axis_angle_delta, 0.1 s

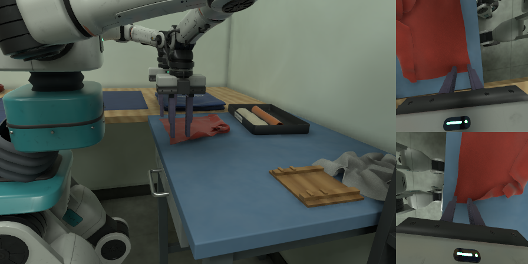R 342 -17 850, 0 5 -100, 100 -6 0, 33. L 355 225 848, 0 -5 -100, -100 7 0, 33. Base. Camera 163 -715 1087, 30 90 -31, 95 -31 3

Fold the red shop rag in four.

right position: -0.1 0.0 -1.3; rotation: 0.60 0.62 0.51 0.2
left position: 0.0 0.0 -1.2; rotation: -0.84 0.48 0.25 0.2
base: 0.0 0.0 0.0
